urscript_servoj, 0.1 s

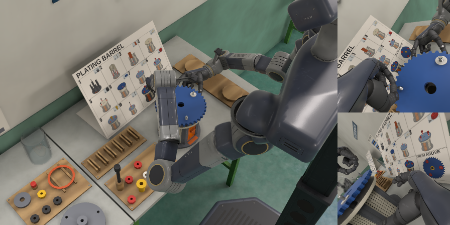R joints 32 34 -41 27 112 -83 -38, 487 -106 83, -39 91 -15, 92 39 0, 89, tips 15 -5 124, 24 99 125, 7 98 125, -10 40 66, -21 40 59. L joints 36 46 -74 97 42 -70 8, 500 44 188, -1 -1 -100, -77 64 0, 0, tips 18 -43 106, 19 -55 108, 7 -44 69, -10 -40 62, -21 -40 56. Torso joints 718. Base. Camera -102 819 1331, 37 -50 -78, -79 -61 2
servoj([0.5504, 0.5852, -0.7164, 0.4721, 1.9559, -1.4513, -0.6705]) # right
rq_move(19) # right
set_thumb([0.015, -0.005, 0.124]) # right
set_index([0.024, 0.099, 0.125]) # right
set_middle([0.007, 0.098, 0.125]) # right
set_ring([-0.010, 0.040, 0.066]) # right
set_little([-0.021, 0.040, 0.059]) # right
servoj([0.6294, 0.7974, -1.2850, 1.6912, 0.7250, -1.2133, 0.1352]) # left
rq_move(255) # left
set_thumb([0.018, -0.043, 0.106]) # left
set_index([0.019, -0.055, 0.108]) # left
set_middle([0.007, -0.044, 0.069]) # left
set_ring([-0.010, -0.040, 0.062]) # left
set_little([-0.021, -0.040, 0.056]) # left
set_torso([0.718])
set_base([0.000, 0.000, 0.0000])

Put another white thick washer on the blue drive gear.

servoj([0.5528, 0.5828, -0.7173, 0.4774, 1.9542, -1.4500, -0.6683]) # right
set_index([0.023, 0.099, 0.125]) # right
set_middle([0.007, 0.099, 0.125]) # right
servoj([0.7134, 0.7843, -1.2911, 1.7670, 0.7475, -1.2598, 0.1053]) # left
rq_move(218) # left
set_thumb([0.016, -0.023, 0.106]) # left
set_index([0.017, -0.070, 0.107]) # left
set_middle([0.007, -0.043, 0.073]) # left
set_ring([-0.010, -0.041, 0.065]) # left
set_little([-0.021, -0.040, 0.057]) # left
set_base([0.000, 0.000, 0.0001])
